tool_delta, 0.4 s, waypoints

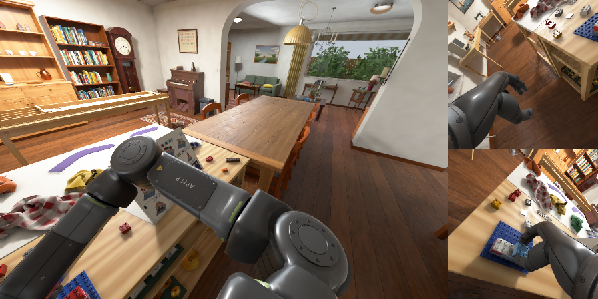R -400 534 93, 0 100 0, -78 0 63, 25, tips 15 25 124, 24 65 126, 7 66 125, -10 43 56, -22 42 51. L -518 483 -272, 0 100 0, 80 0 -61, 42, tips 15 -18 124, 24 -75 125, 7 -75 126, -10 -41 66, -21 -39 60. Base. Head -58 30. Camera 615, 2 52 86, 100 -4 0

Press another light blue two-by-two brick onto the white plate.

R499499513500500500485t505536486i496480492m498483493r500500500l501499501 L500500500500500500500t500500500i500499500m500500500r500500500l500500500 B500500500
